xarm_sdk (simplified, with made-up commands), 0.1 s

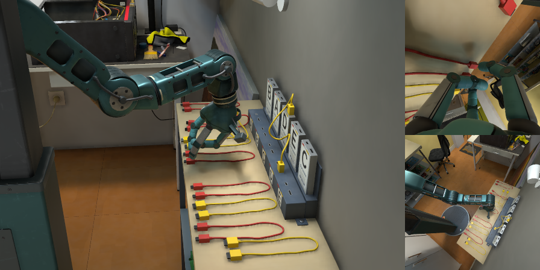R 295 -390 35, 4 49 -87, 1 87 49, 27, tips 0 22 124, 19 11 152, -19 11 152. Base. Camera -807 -291 688, 87 -9 -48, -10 -99 0
arm.set_servo_cartesian([295.1, -389.8, 34.9, 150.8, 1.4, 178.4])
arm.set_gripper_position(158)
arm.move_thumb(0.0, 22.2, 124.5)
arm.move_index(19.1, 11.0, 152.4)
arm.move_middle(-19.0, 11.0, 152.2)
base.move(0.0, 0.0, 0.0)

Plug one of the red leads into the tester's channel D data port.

arm.set_servo_cartesian([296.1, -389.1, 28.7, 151.2, 0.9, 178.4])
arm.move_thumb(0.0, 21.7, 123.9)
arm.move_index(18.9, 11.0, 152.4)
arm.move_middle(-18.8, 11.0, 152.3)
